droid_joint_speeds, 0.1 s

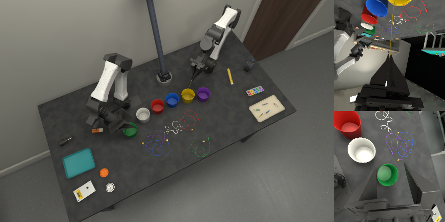R joints -52 -23 135 74 51 38, 230 -310 927, 44 45 -77, 89 -15 42, 75. L joints 58 -44 125 41 87 -1, 190 82 1027, 42 -74 -53, 87 50 -1, 3. Camera 704 -323 2033, -37 18 -91, 44 90 0

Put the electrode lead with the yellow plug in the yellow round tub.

[0.00, 0.00, 0.00, 0.00, 0.00, 0.00, 0.00, 0.00, 0.09, 0.38, -0.18, -0.01, -0.01, 1.00]
